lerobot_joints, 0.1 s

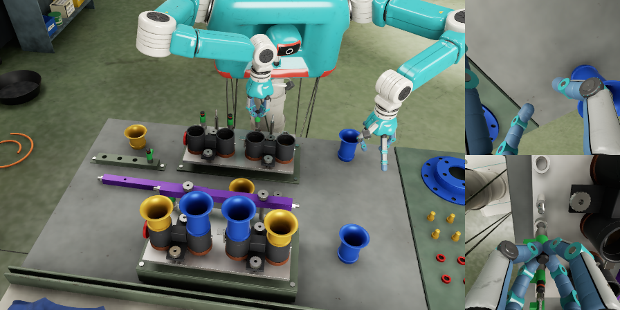R joints 96 40 -86 125 -88 76 -21, 310 -77 138, 1 0 -100, 58 -81 1, 6, tips 0 -9 122, 9 0 123, 0 11 123, -11 0 123. L joints 82 62 -84 106 -88 77 -30, 450 252 111, -1 0 -100, 0 -100 0, 34, tips 0 24 123, 96 0 109, 0 -23 123, -96 0 109. Torso joints 434. Base. Camera 1316 -193 916, -72 3 -69, 3 100 0
{"right_j1.pos": 96.0, "right_j2.pos": 39.7, "right_j3.pos": -86.0, "right_j4.pos": 125.3, "right_j5.pos": -88.0, "right_j6.pos": 76.0, "right_j7.pos": -21.4, "right_grip.pos": 5, "right_thumb_x.pos": 0.0, "right_thumb_y.pos": -8.5, "right_thumb_z.pos": 121.8, "right_index_x.pos": 9.1, "right_index_y.pos": 0.0, "right_index_z.pos": 122.8, "right_middle_x.pos": 0.0, "right_middle_y.pos": 10.8, "right_middle_z.pos": 123.1, "right_ring_x.pos": -11.3, "right_ring_y.pos": 0.0, "right_ring_z.pos": 122.9, "left_j1.pos": 82.0, "left_j2.pos": 62.4, "left_j3.pos": -83.6, "left_j4.pos": 105.9, "left_j5.pos": -87.5, "left_j6.pos": 76.9, "left_j7.pos": -30.4, "left_grip.pos": 27, "left_thumb_x.pos": 0.0, "left_thumb_y.pos": 23.8, "left_thumb_z.pos": 123.1, "left_index_x.pos": 96.1, "left_index_y.pos": 0.0, "left_index_z.pos": 108.7, "left_middle_x.pos": 0.0, "left_middle_y.pos": -23.4, "left_middle_z.pos": 123.4, "left_ring_x.pos": -96.0, "left_ring_y.pos": 0.0, "left_ring_z.pos": 108.8, "t1.pos": 433.5, "forward.pos": 0.0, "left.pos": 0.0, "turn_left.pos": 0.0}

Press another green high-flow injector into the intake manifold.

{"right_j1.pos": 95.7, "right_j2.pos": 39.3, "right_j3.pos": -86.1, "right_j4.pos": 125.1, "right_j5.pos": -88.6, "right_j6.pos": 75.7, "right_j7.pos": -21.2, "right_grip.pos": 0, "right_thumb_x.pos": -1.0, "right_thumb_y.pos": 20.5, "right_thumb_z.pos": 95.8, "right_index_x.pos": -31.9, "right_index_y.pos": 1.0, "right_index_z.pos": 74.8, "right_middle_x.pos": -1.0, "right_middle_y.pos": -32.1, "right_middle_z.pos": 72.1, "right_ring_x.pos": 30.7, "right_ring_y.pos": 1.0, "right_ring_z.pos": 72.9, "left_j1.pos": 82.0, "left_j2.pos": 62.4, "left_j3.pos": -83.6, "left_j4.pos": 105.9, "left_j5.pos": -87.5, "left_j6.pos": 76.9, "left_j7.pos": -30.4, "left_grip.pos": 27, "left_thumb_x.pos": 0.0, "left_thumb_y.pos": 23.9, "left_thumb_z.pos": 123.1, "left_index_x.pos": 95.7, "left_index_y.pos": 0.0, "left_index_z.pos": 109.1, "left_middle_x.pos": 0.0, "left_middle_y.pos": -23.0, "left_middle_z.pos": 123.0, "left_ring_x.pos": -95.4, "left_ring_y.pos": 0.0, "left_ring_z.pos": 109.3, "t1.pos": 433.5, "forward.pos": 0.0, "left.pos": 0.0, "turn_left.pos": 0.0}
